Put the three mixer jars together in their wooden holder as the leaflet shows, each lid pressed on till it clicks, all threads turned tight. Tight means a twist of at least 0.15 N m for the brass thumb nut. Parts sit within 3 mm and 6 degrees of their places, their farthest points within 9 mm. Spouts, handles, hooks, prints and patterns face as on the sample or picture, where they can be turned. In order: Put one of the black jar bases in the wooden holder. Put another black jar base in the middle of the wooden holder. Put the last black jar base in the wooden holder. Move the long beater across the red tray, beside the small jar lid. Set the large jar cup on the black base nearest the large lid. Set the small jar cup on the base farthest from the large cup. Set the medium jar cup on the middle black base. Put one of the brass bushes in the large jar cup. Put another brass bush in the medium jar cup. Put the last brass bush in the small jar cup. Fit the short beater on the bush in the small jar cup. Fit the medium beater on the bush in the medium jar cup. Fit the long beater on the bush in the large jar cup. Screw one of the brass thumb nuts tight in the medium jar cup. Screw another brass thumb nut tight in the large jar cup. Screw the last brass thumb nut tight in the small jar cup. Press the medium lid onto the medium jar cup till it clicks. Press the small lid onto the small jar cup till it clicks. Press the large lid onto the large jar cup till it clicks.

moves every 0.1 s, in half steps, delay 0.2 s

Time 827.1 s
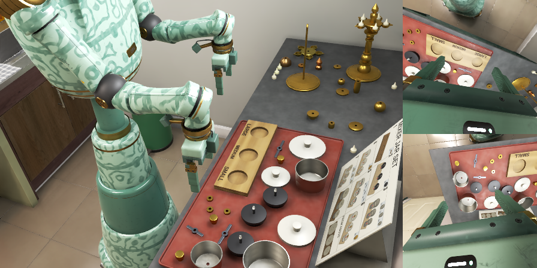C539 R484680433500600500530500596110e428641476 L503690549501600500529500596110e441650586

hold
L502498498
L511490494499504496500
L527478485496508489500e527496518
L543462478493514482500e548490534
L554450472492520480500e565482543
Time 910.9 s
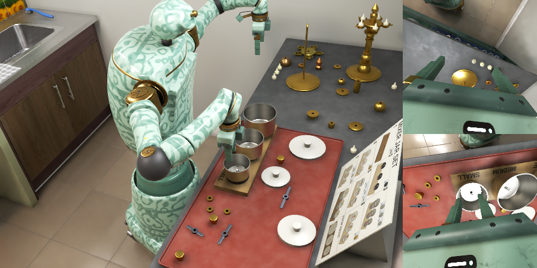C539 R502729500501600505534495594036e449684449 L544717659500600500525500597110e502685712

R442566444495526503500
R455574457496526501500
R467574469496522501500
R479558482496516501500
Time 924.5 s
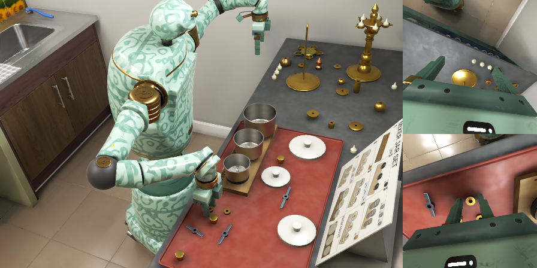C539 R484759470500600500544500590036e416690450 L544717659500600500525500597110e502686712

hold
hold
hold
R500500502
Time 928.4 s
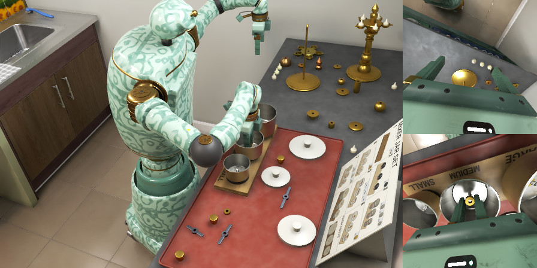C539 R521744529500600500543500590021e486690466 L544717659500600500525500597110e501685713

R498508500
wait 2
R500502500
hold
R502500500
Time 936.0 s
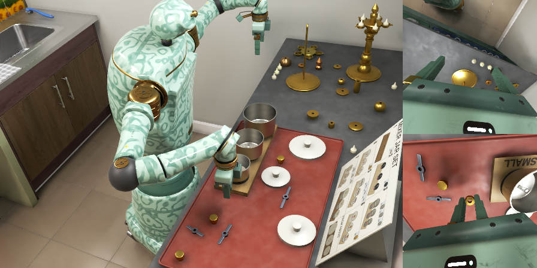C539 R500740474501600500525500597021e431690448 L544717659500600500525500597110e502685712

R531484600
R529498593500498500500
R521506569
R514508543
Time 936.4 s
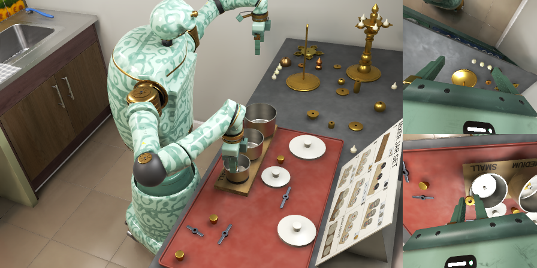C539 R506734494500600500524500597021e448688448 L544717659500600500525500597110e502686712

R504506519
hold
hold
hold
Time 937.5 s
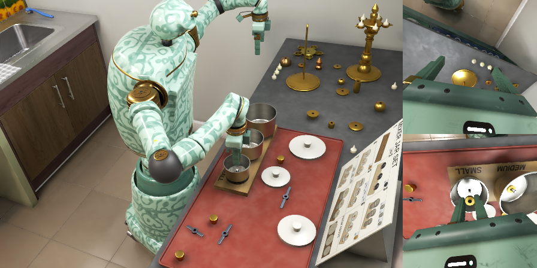C539 R509735502500600500524500597021e458688451 L544717659500600500525500597110e502686712

R496530499
R496534501
R498530500
R500524500
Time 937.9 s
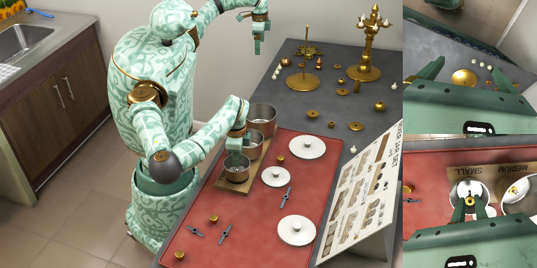C539 R508739502500600500524500597021e458690451 L544717659500600500525500597110e502686712

R500520500
R500518500
R498516502
R498508500
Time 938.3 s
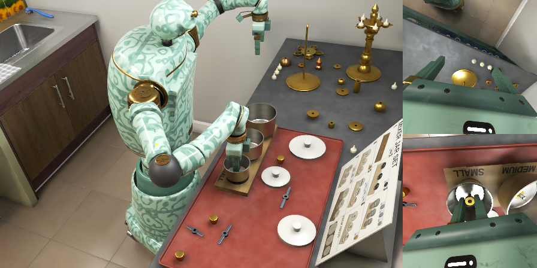C539 R508744502500600500524500597021e458692450 L544717659500600500525500597110e502686712

hold
R500500500
hold
hold
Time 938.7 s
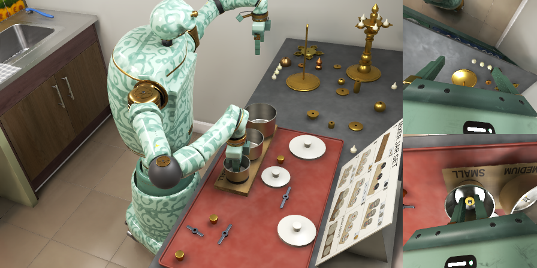C539 R508747502500600500524500597021e457693450 L544717659500600500525500597110e502686712

hold
R498506502
R498512500
R500514500
R500510500500500500511
R500506500
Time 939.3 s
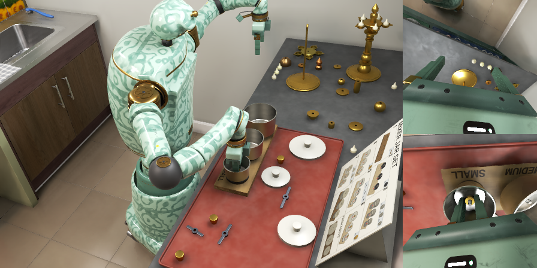C539 R508748502500600500524500597021e457694451 L544717659500600500525500597110e502686712

R498498500
R498480500
R500458500
R500440500
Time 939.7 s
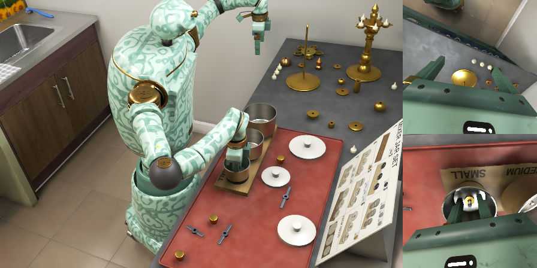C539 R508749502500600500524500597032e457695451 L544717659500600500525500597110e502686712

R498430498500502500503
R489442486500506500500
R476462469500508500500
R456484443500512500500
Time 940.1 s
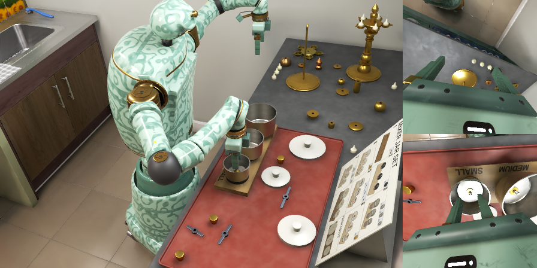C539 R508736501501600500525500597035e457689450 L544717659500600500525500597110e502686712

R440496419500516502500
R432510409500520502500
R434518410500520500500
R434526410500520500500
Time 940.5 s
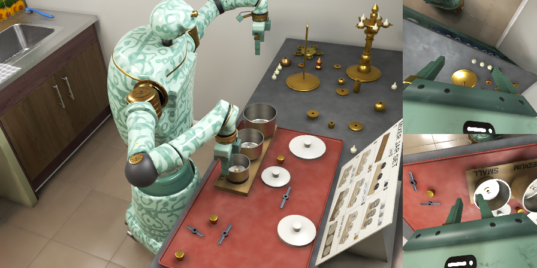C539 R499734488500600500534500594035e442687448 L544717659500600500525500597110e502686712

R434530412500520502500
R435536414500520502500
R439542417498518500500
R442548419498518500500
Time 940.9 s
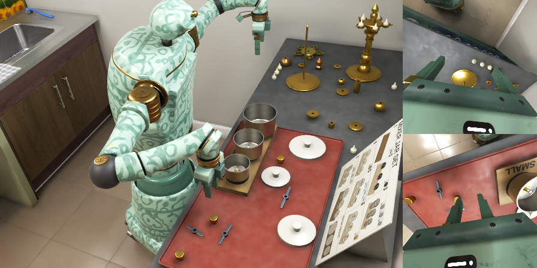C539 R485739469500600500547500588035e418688449 L544717659500600500525500597110e502686712

R447550427498518500500e444504524
R460542445500514500500
R474530466500510500500
R485518481
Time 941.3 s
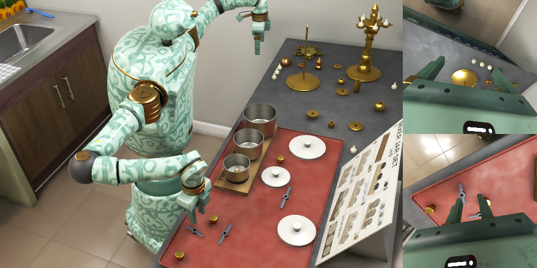C539 R474749453500600500558500581035e403688455 L544717659500600500525500597110e502686712

R492508490
hold
hold
hold
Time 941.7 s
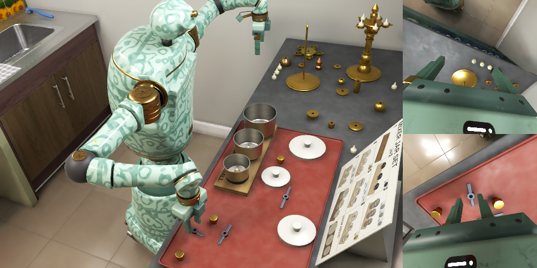C539 R471753449500600500561500580035e399688456 L544717659500600500525500597110e502686712

hold
hold
R502500502
hold
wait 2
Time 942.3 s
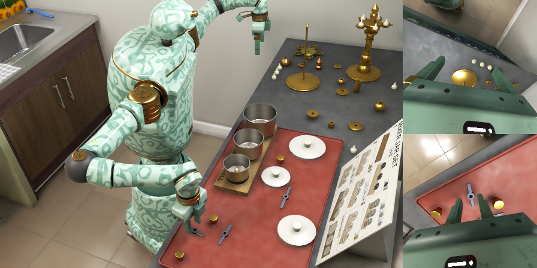C539 R471753450500600500561500580035e400688456 L544717659500600500525500597110e502686712

R504514503500504500500
R507528503
R506532503
R500528500
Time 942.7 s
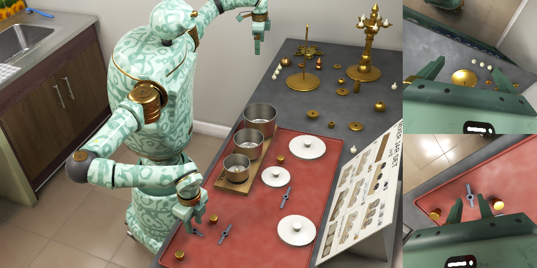C539 R472755450500600500562500579035e400688456 L544717659500600500525500597110e502686712

R498516500
hold
hold
R500502500500502500465
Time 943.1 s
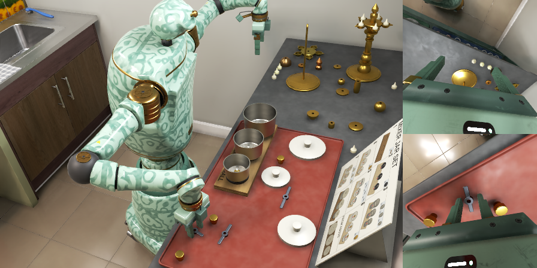C539 R472759450500600500562500578035e402688455 L544717659500600500525500597110e502686712

hold
hold
hold
R500500500500498502500
R502486502500494502500
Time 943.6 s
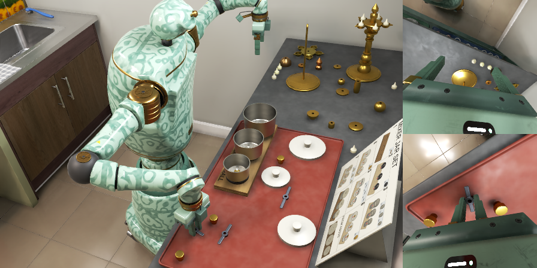C539 R472759450500600500563500578019e402688455 L544717659500600500525500597110e502686712

R505468507500488500500
R512450521500478498500
R524444535500470500500e514504492
R532446545500466500500
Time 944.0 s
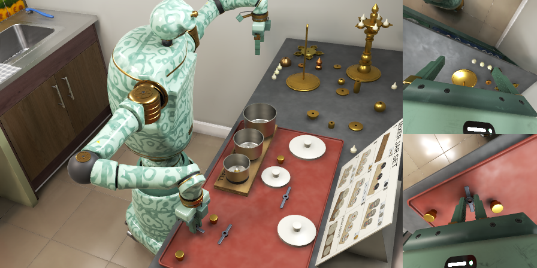C539 R473755451500600500558500582019e402688455 L544717659500600500525500597110e502686712

R538454548500464500500
R538460554502464500500
R540462557502464500500
R541466559500464500500
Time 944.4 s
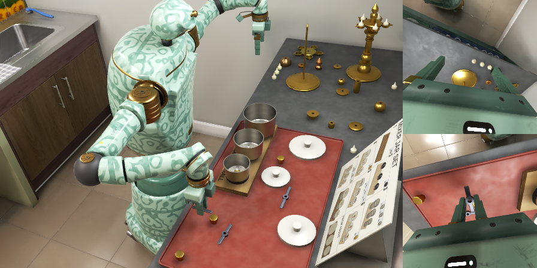C539 R480745461500600499536500593019e406688453 L544717659500600500525500597110e502686712

R543470561500462500500
R543474561500464500500
R543478561500464500500
R543482561500464500500
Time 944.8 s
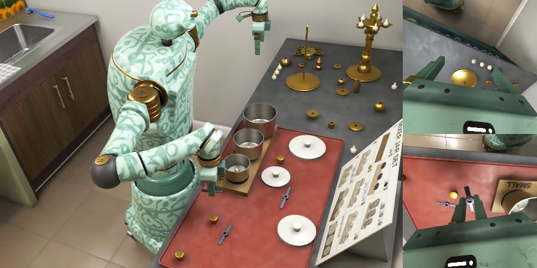C539 R488738473500600500510500600019e419688449 L544717659500600500525500597110e502686712

R545484562502464500500
R547488564502464500500e586490500
R545494564500464500500
R543500563500466498500
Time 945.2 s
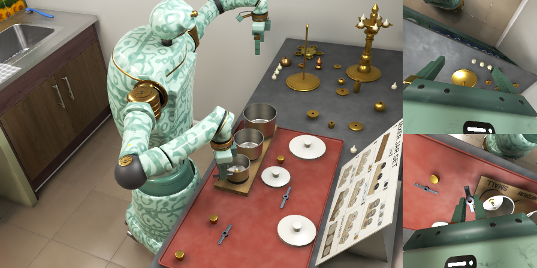C539 R498734486500600500484500599019e435688447 L544717659500600500525500597110e502686712

R541506561502466498500
R534508547500474498500
R523506531500476500500
R509504514500450500500
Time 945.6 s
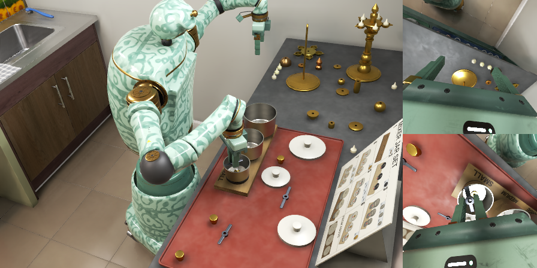C539 R507735499500600500460500592019e453687449 L544717659500600500525500597110e502685712

R501500504502420500500
R498500500502404500500
R498500500500408500500
R500500500500438500500
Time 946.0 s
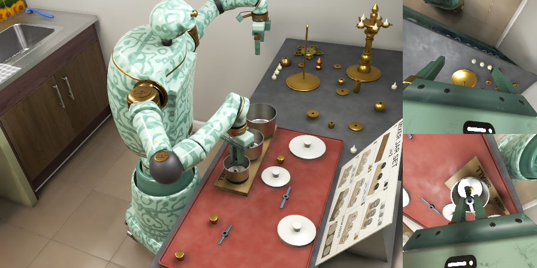C539 R509736502500600500426500567019e459689451 L544717659500600500526500597110e502685712

hold
hold
R498498500
hold
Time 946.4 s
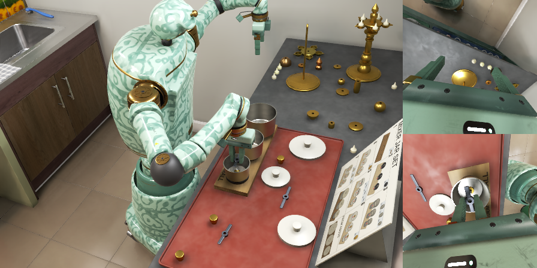C539 R509736502500600500407500537019e459691451 L544717659500600500525500597110e502685713

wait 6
R498500500
hold
hold
hold
R498514500
R496530499500502500500
R496534499
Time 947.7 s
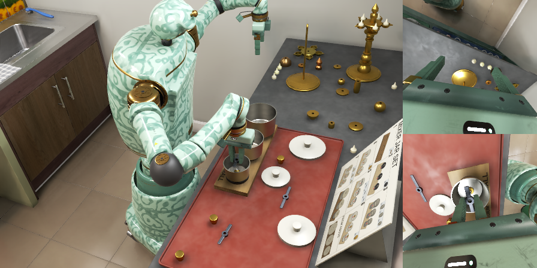C539 R509736502500600500407500537019e458691451 L544717659500600500525500597110e502685712

R496530499
R498524500
R498520502
R500520500
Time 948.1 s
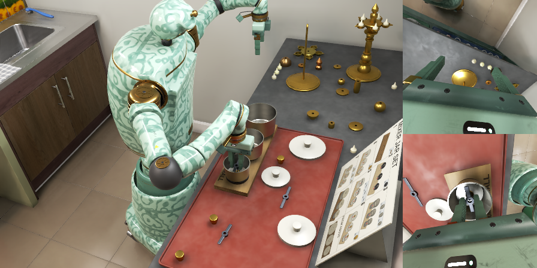C539 R508743502500600500407500538019e457695451 L544717659500600500525500597110e502685712

R500524500
R500514500
hold
hold
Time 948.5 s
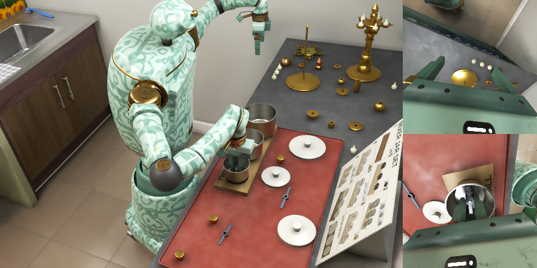C539 R508746502500600500407500538019e457697451 L544717659500600500525500597110e502685713

hold
R500502500
hold
R500500500
R500500502
R498500502
hold
R496502499
hold
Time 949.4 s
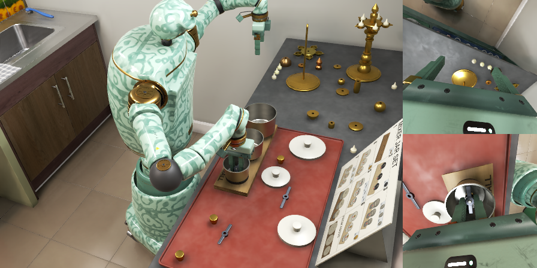C539 R508746502500600500407500538019e457697451 L544717659500600500525500597110e502685712

R498502498
R501500496
R502500498
R502500500
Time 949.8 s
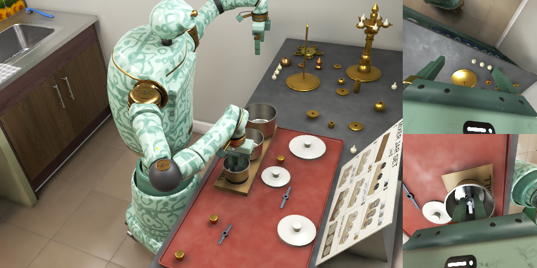C539 R508746502500600500407500538019e457697451 L544717659500600500525500597110e502685713

hold
R498500502
hold
hold
hold
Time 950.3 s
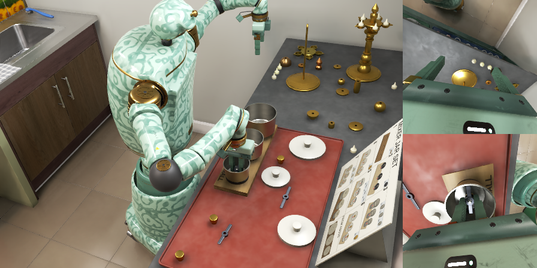C539 R508747502500600500407500538019e457697451 L544717659500600500525500597110e502685712

R498502500
R498506500500500500511
hold
R500502500
hold
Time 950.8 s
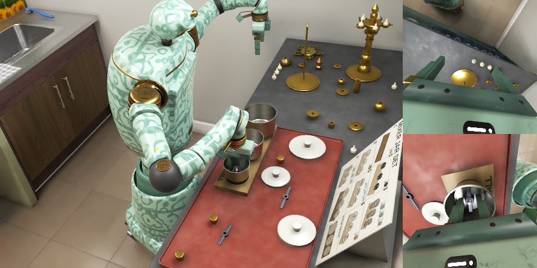C539 R508748502500600500407500538030e457697451 L544717659500600500525500597110e502685712

R500498500
R498482502
R498464502
R500448500
R499440496500500500504
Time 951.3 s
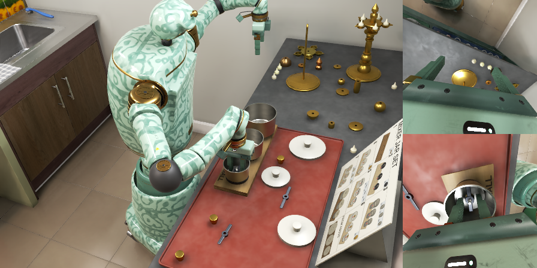C539 R508747502500600500407500538030e457697451 L544717659500600500525500597110e502685713

R496450481500502500500
R489468461500504500500
R482488433500504500500
R477500410500506500500
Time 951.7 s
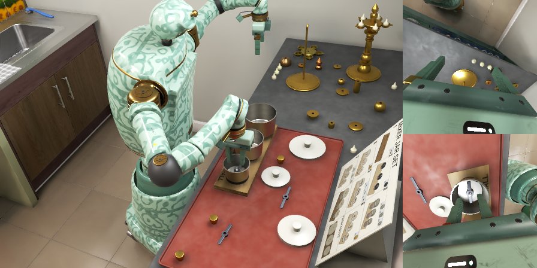C539 R508736500500600500408500538034e456691450 L544717659500600500525500597110e502685712

R473512399500506500500
R473516399500506500500
R473522397500506500500
R473526397498506500500
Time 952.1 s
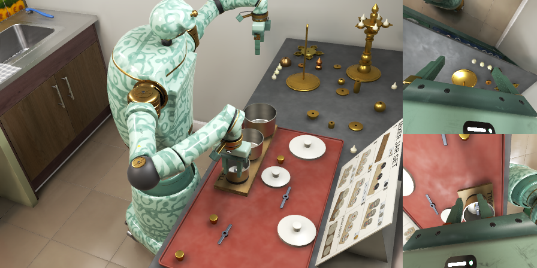C539 R504735483500600500409500542034e441690448 L544717659500600500525500597110e501685713

R473532399498506500500
R474538403498506500500
R476544412500506500500
R480546425500506500500
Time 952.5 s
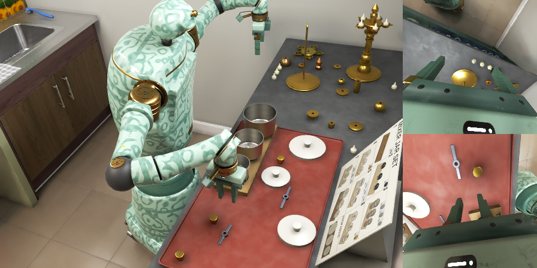C539 R498741462500600500411500545034e427690448 L544717659500600500525500597110e501685713

R488540449498504500500
R493532472
R498520491498502500500
R498510498
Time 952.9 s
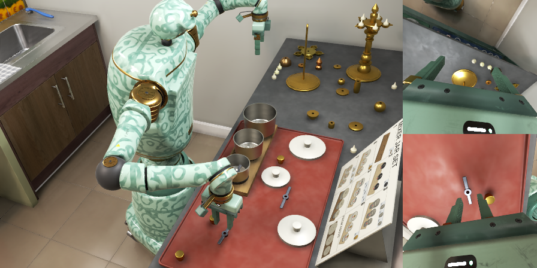C539 R494750446500600500413500549034e422689449 L544717659500600500525500597110e502685713

R500504500
hold
R500500502
hold
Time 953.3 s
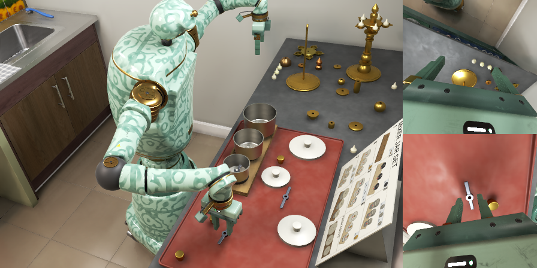C539 R494753444500600500413500550034e422689449 L544717659500600500525500597110e502685712

R500502502
R504514503500502500500
R506528503500504500500
R504532503500504500500
R502528502
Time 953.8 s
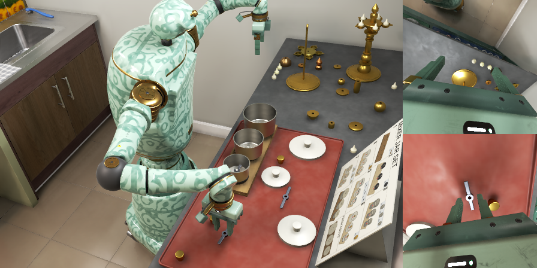C539 R495755445500600500414500550034e423690448 L544717659500600500525500597110e502685712

R500516500
hold
hold
R498504500502500500466
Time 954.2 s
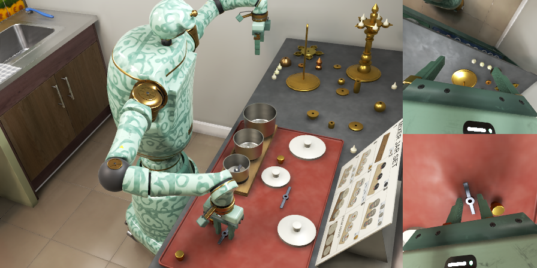C539 R495759445501600499414501552034e424691448 L544717659500600500526500597110e502685712

hold
R498504500500500502500
hold
R498500502
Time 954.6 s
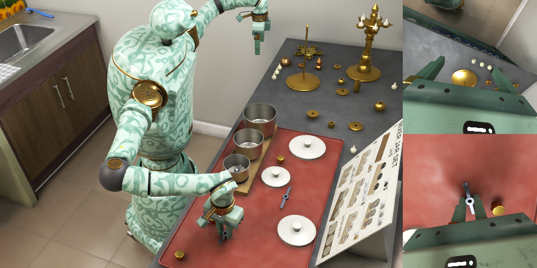C539 R495759445501600500414501552019e424691448 L544717659500600500525500597110e502685713

R500486502
R500464508
R509438528500498500500
R515424550500496500500
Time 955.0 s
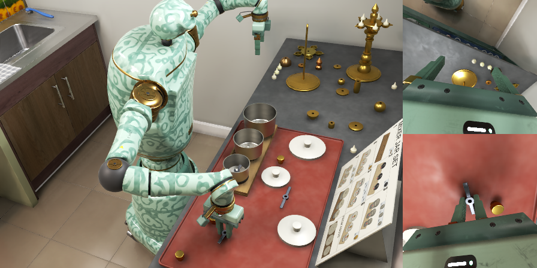C539 R495758445500600500414500551019e424691448 L544717659500600500525500597110e502685713

R523426572500494500500
R526436587502494500500
R528450595502494500500
R531456602500494500500
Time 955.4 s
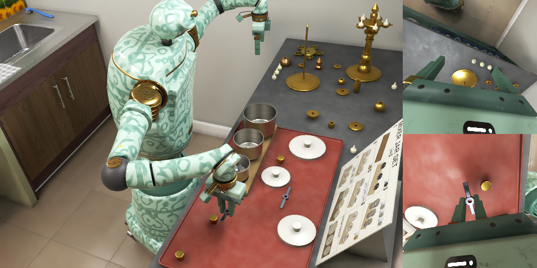C539 R498743457500600499413501549019e426690448 L544717659500600500525500597110e502685713

R533464604e572500498
R532470606502496500500
R533474604502494500500
R532478606502494500500
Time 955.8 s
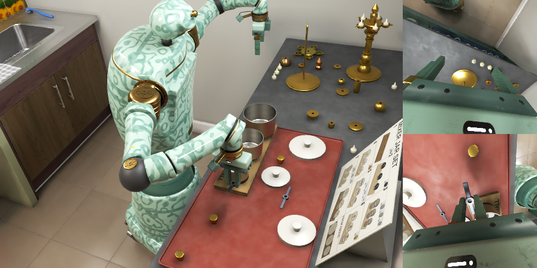C539 R505735478501600499411501546019e438691447 L544717659500600500525500597110e502685712

R530482606500494500500
R530486606
R532490606500496500500
R532494606502494500500
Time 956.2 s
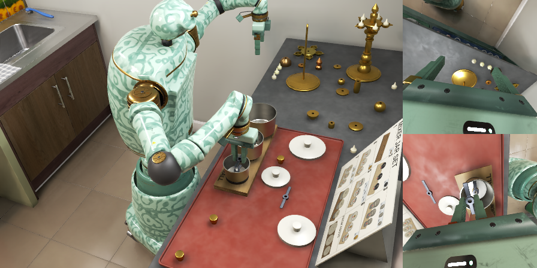C539 R511731500500600499409500542019e457689450 L544717659500600500525500597110e502686712

R531500604
R527504593502496498500
R520510567500496498500
R513514539
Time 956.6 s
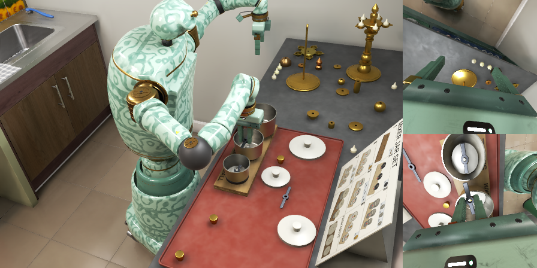C539 R518730522499600499408500540019e478687460 L544717659500600500525500597110e502686712

R505512517
hold
hold
hold
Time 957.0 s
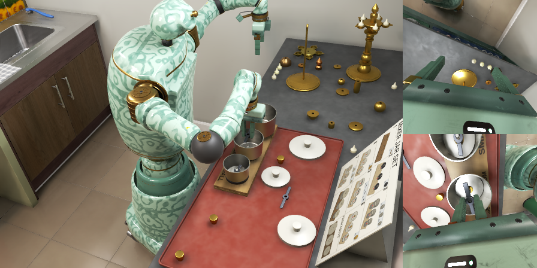C539 R520732529500600500408500538019e487687466 L544717659500600500526500597110e502686712

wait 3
R500512498
R501528496500502500500
R500540498e496538497
R498542500
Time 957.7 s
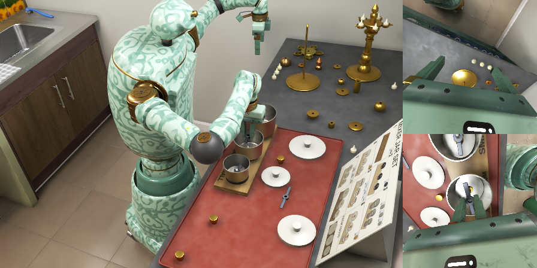C539 R520734529500600500408500538019e487688466 L544717659500600500525500597110e502686712

R498536500
R498526500
R500518500
R500516500
